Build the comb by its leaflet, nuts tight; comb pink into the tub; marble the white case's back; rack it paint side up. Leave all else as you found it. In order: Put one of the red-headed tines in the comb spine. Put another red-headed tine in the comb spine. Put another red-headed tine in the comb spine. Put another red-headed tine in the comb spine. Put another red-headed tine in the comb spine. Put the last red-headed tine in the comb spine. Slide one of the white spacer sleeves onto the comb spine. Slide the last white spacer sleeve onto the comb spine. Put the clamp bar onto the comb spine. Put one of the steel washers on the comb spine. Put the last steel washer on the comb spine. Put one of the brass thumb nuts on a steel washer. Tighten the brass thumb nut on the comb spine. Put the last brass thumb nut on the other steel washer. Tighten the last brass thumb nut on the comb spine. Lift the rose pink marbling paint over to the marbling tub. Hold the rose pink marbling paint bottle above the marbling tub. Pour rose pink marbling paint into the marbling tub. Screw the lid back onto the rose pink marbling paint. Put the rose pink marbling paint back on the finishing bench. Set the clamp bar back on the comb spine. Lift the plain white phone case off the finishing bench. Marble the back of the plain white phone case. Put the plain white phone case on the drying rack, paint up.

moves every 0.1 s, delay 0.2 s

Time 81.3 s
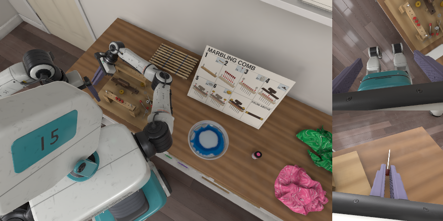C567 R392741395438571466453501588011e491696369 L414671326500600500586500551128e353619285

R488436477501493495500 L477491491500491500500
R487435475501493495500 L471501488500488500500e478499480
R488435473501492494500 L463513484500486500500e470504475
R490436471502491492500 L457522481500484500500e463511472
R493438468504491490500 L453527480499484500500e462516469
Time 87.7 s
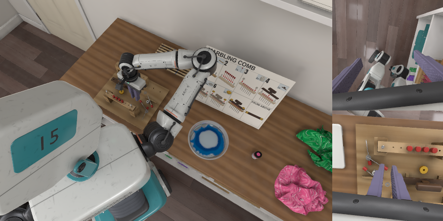C567 R459729363495599489417502555018e530645358 L349697298500600500523500597128e312643234

R524513488492491516500
R516508492495494510500
R508504497497497504500
R503501499
hold
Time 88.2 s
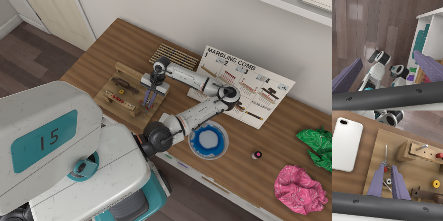C567 R471735357469590470411483542018e556673336 L349697298500600500523500597128e312643234

R500500500
hold
R499503500500499500500
R499506500500498500500
R498511499500497500500
R498514498500497500500
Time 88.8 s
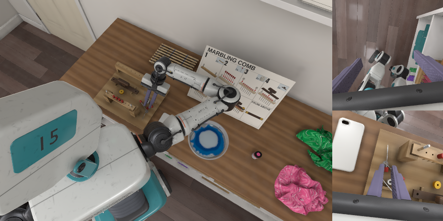C567 R471736356469590470410483541018e555672336 L349697298500600500523500597128e312643234

R498514498500498500500
R498513498
R498510498
R498507499
hold
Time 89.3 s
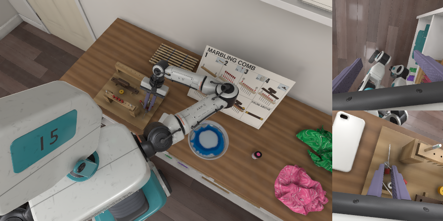C567 R470743356471590468409484537018e554670339 L349697298500600500523500597128e312643234

R500501500
R500500500500500500496
hold
hold
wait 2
R500500500500500500496
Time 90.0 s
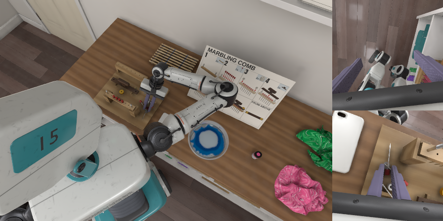C567 R470745355471590468409484537018e554670340 L349697298500600500523500597128e312643234

hold
R500500500500500500497
hold
hold
hold
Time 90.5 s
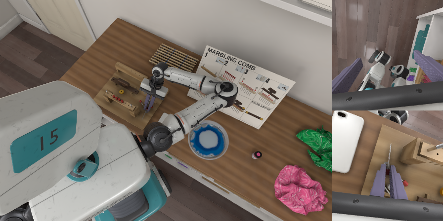C567 R470745355471590469409484537011e554670340 L349697298500600500523500597128e312643234

hold
R500497500499502499500
R500491499498505499500
R497483496495512498500
R495478492491520497500
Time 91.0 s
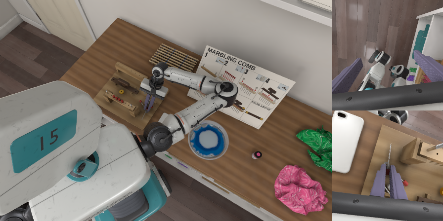C567 R470744355471590468409484539010e553670340 L349697298500600500523500597128e312643234

R492474486486529495500e506502490 Le500500499
R489472481482536494500
R488471479479538493500
R487470479478538493500
R487470478476538492500
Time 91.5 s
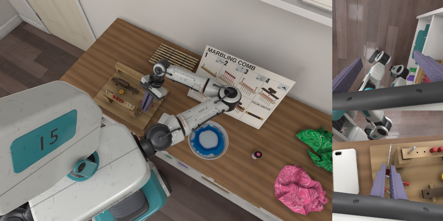C567 R467732349463586465435502576010e556672335 L349697298500600500523500597128e312643234

R487470478475537492500
R487471478474536491500
R487471478472535491500e503508491
R488470478471534491500
R488470479471533490500
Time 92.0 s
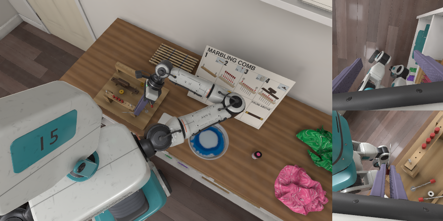C567 R460715337449576461501547588010e559674329 L349697298500600500523500597128e312643234

R488472480469532490500
R488475485468531490500
R489483497467529489500
R490491509467528489500
R491499522466527489500e498497505
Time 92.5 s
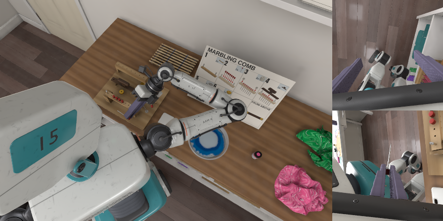C567 R452699326435563457558577525010e561676324 L349697298500600500523500597128e312643234

R493505530465526489500e497497508
R493508534464525488500
R493509535464524488500
R493510534464522488500
R494511532466519489500
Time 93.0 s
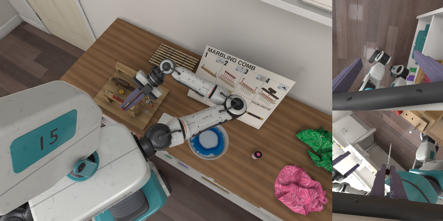C567 R448700341425548454566551445010e559672329 L349697298500600500523500597128e312643234

R495513526473515491500
R496515519481511494500
R498514510489506497500
R500510503
R500506501500501499500
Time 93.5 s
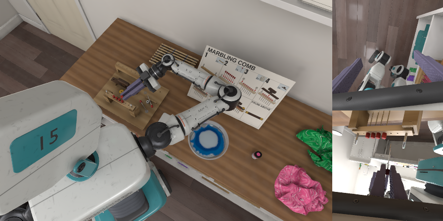C567 R445707355419537454550503414011e555670337 L349697298500600500523500597128e312643234

R500502500
hold
hold
R500500501
R499500502500500499500
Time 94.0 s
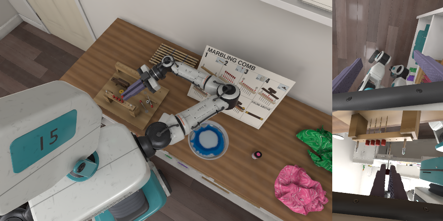C567 R445709355419537455549501413011e555670337 L349697298500600500523500597128e312643234

R499501502
R499502502500500499500
R499505501
R499507500
R500506500
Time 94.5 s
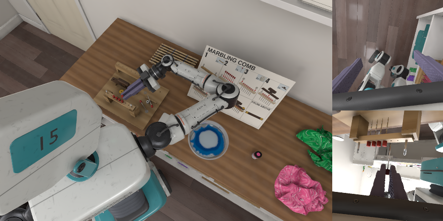C567 R445709356419538455549500413011e555670338 L349697298500600500523500597128e312643234

R500504500
hold
R500501500
hold
hold
R500507500
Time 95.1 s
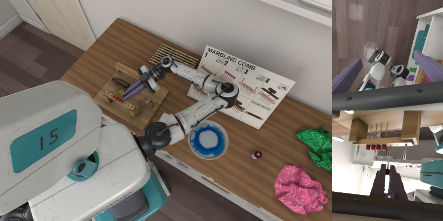C567 R444712356419538455549500413011e554670339 L349697298500600500523500597128e312643234

R500515500
R500522500
R500525500500500500507
R500519500
R500511500
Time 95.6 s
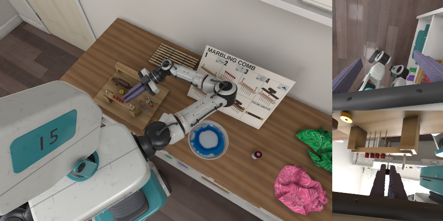C567 R444719356419538455549500413011e553670340 L349697298500600500523500597128e312643234

R500505500
hold
hold
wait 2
R500497500502499500500
R501494500505497501500
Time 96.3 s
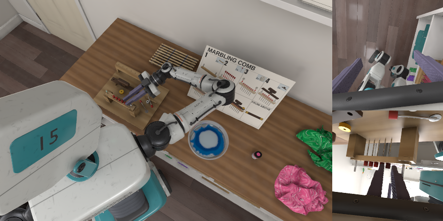C567 R444724356419538455549500413018e552670342 L349697298500600500523500597128e312643234

R501492499511492503500
R501492499518487505500
R501494500525481508500
R503497500530477509503
R504501501531475510500
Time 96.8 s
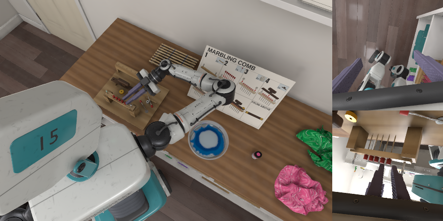C567 R445721356423542452558517421018e552669342 L349697298500600500523500597128e312643234

R504503502531473511500
R504505503529471512500e489494513
R505507504528470512500e488493514 Le501498500
R506508504526469513500 L500500500
R506507504525468513500
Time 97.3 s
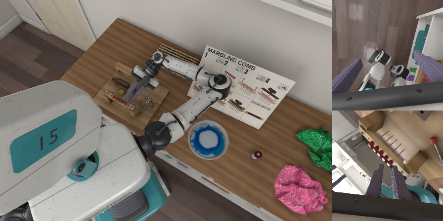C567 R447721357438557447575562479021e547668348 L349697298500600500523500597128e312642234

R506507504524467513500
R505507504522466513500
R505506504520465513500
R506506504519464513500e485495512
R506507504517464513500e486496511
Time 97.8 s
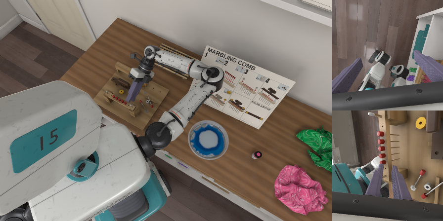C567 R450725359456570444547571553021e540666355 L349697298500600500523500597128e312642234

R506506505516463514500e485497511
R506506505514462514500
R506506505512461513500
R506506504510460513500
R506506505508460513500
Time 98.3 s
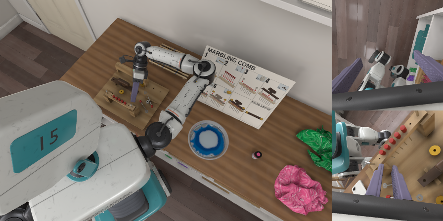C567 R453728361477579444479552583021e533664361 L349697298500600500523500597128e312642234

R506506505506460512500e482498510
R506506505505459512500
R506505505503459512500
R506505505501459512500
R506505505499459512500
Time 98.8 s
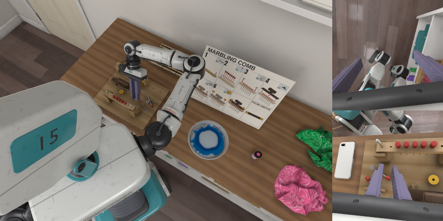C567 R457732364499584446415528545021e523664366 L349697298500600500523500597128e312642234

R506505505498459511500e483502507
R506504505497462510500e484499506
R505504504496466508500
R504503503496475505500
R502502503498485503500
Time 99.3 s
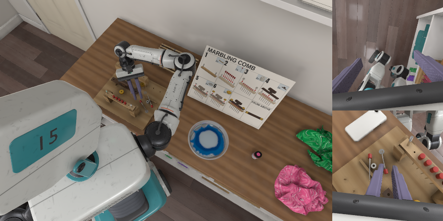C567 R460734367520585452404507472021e514665370 L349697298500600500523500597128e312642234

R501501502499493502500
hold
hold
R500504499500500500500
R500508498
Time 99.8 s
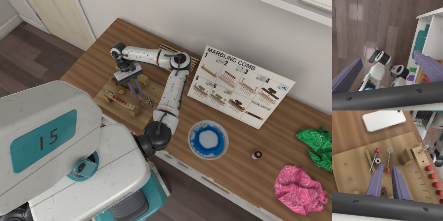C567 R461735368528585455415500447021e511666371 L349697298500600500523500597128e312642234

R500512497500499500500
R500514497
R501514497
R501513497
R501510498
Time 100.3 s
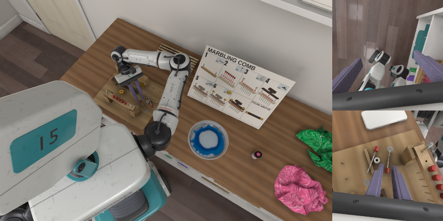C567 R461741367528585455416500447021e511669371 L349697298500600500523500597128e312642234

R501506499
R500503499
hold
R500500500
R500500500500500500496
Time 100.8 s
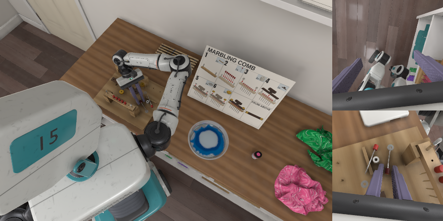C567 R462745366528585455415500447021e511670371 L349697298500600500523500597128e312642234

hold
hold
R500500500500500500496
hold
R500500500500500500497
hold
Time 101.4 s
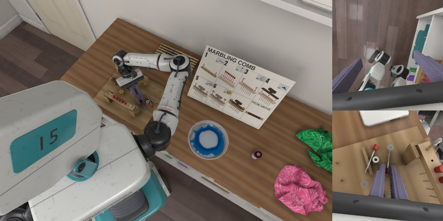C567 R461745366528585455415500447013e511670371 L349697298500600500523500597128e312642234

R500500500500500500497
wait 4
R500496500
R500490500500501499500
R498477500501505499500
R497464499503510498500e507483498 Le500501500
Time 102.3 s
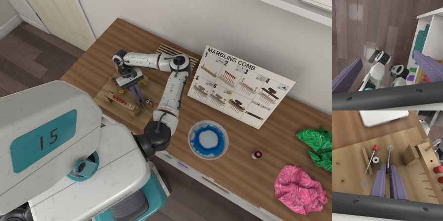C567 R462744366528585455415500447011e511670371 L349697298500600500523500597128e312642234

R495452498504518496500e510479496
R492445497505525494500e510478495
R490445497506531493500e507476495
R489448497505534492500
R488453496503536492500
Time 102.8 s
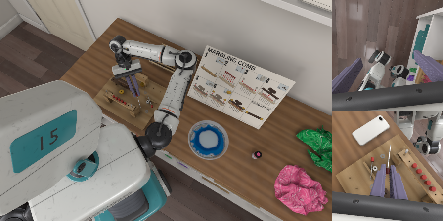C567 R459720365519587454403509477011e515661369 L349697298500600500523500597128e312642234

R488458497503537492500
R488461498502537491500
R487464498500537491500e504483494
R487467498498537492500e504484494
R487469498497537492500e505485493
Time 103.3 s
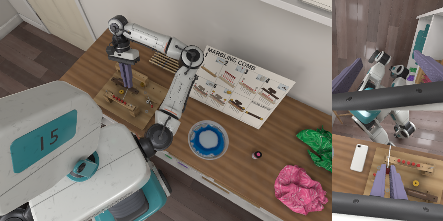C567 R452695364501588453414524544011e519651366 L349697298500600500523500597128e312642234

R488473499496536491500e505487493
R488475499496536491500e505491494
R488478499494537492500e506493494
R488480500492537493500e508493493
R488483500491536492500
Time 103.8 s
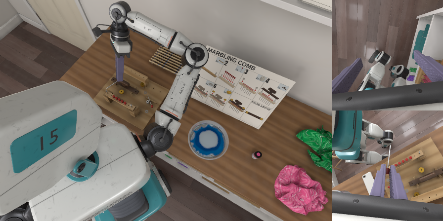C567 R445680363482587454467539586011e521643363 L349697298500600500523500597128e312642234

R488485500490536492500
R488488501489536493500
R489491501488535493500
R490494501486535493500
R490496502485535493500e512499492
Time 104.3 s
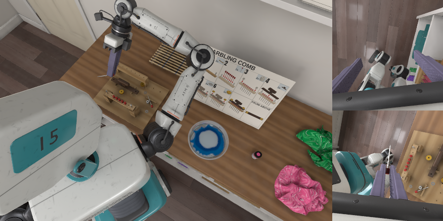C567 R438671363463583457533555577011e525641359 L349697298500600500523500597128e312642234

R490499502484534494500e511499492
R490501502483534494500
R490504503481533494500
R491507503480533495500
R492510503479532495500
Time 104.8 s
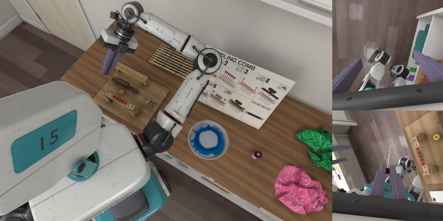C567 R433671364447576462575563520011e531641355 L349697298500600500523500597128e312643234

R492513503478531496500
R492516504477531496500
R493519504476531496500e514511492
R494524504475529497500e513514493
R494528504475528498500e512521495
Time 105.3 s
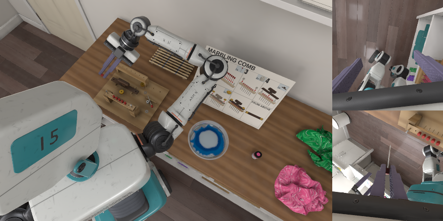C567 R428678366432567469571549449011e538647353 L349697298500600500523500597128e312642234

R495537504475527498500e512526495
R496543504475525499500e510525495
R497544504480520499500e507519496
R498540503486514499500e506516497
R499528501493507500500
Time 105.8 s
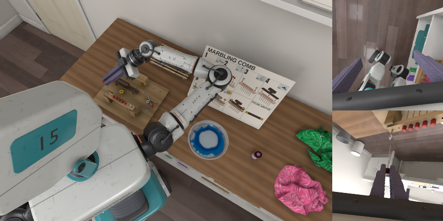C567 R425697368421557477535510407011e545658349 L349697298500600500523500597128e312642234

R500516501497503500500
R500507500
hold
hold
hold
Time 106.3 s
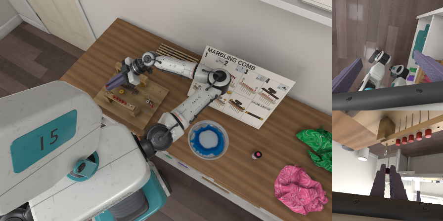C567 R425708368419555479525500403011e546663349 L349697298500600500523500597128e312642234

R500500499500500499500
R500501498
R500502498500500499500
R501503498500500499500
R501505498
R500507499
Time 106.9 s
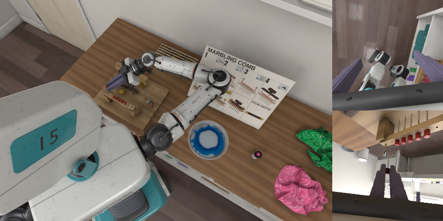C567 R425709368420556479525500403011e546663349 L349697298500600500523500597128e312642234

R500506500
R500504500
R500503500
R500501500
hold
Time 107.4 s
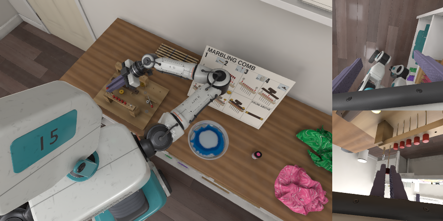C567 R425711367420556479525500403011e546663349 L349697298500600500523500597128e312642234

hold
hold
R500506500
R500512500
R500517500
R500519500500500499507
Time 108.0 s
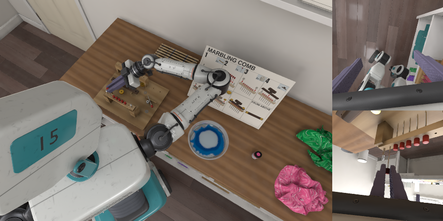C567 R425713367420556479525500403011e546663349 L349697298500600500523500597128e312642234

R500514500
R500508500500500500500
R500504500
hold
hold
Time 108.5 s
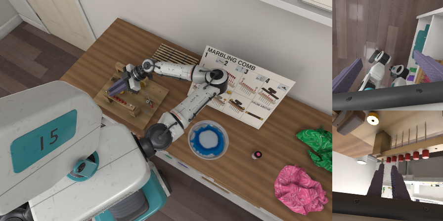C567 R425720367420557479525500403018e545664350 L349697298500600500523500597128e312642234

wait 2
R500497500501499500500
R501493500504496500500
R502491499509490500500
R503491499515484500503
R507495498521477501500
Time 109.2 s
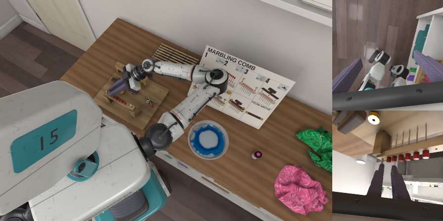C567 R425719367421557478530504405018e544664351 L349697298500600500523500597128e312642234

R511499498525472502500
R514504498527468503500
R516507497527466504500
R517508497526465505500
R517508497524464506500
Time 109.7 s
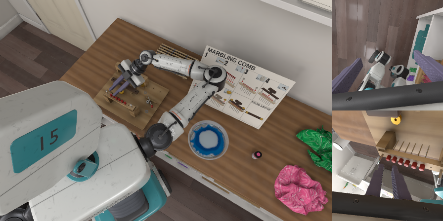C567 R431718366432567468569542441021e542663353 L349697298500600500523500597128e312642234

R517508498523463506500
R517509498522463507500
R517508497520462508500
R518508497518461509500
R517507498517461510500e492497506
